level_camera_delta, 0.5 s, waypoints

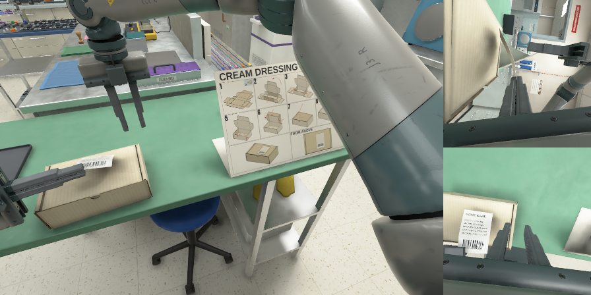R -225 315 461, 0 100 0, 92 0 39, 31. L -313 348 324, 87 3 50, -11 -96 25, 0. Base. Camera 487, 0 65 76, 100 0 0

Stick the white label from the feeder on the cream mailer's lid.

R428529476500499500500 L500532498494500497501 B500500500
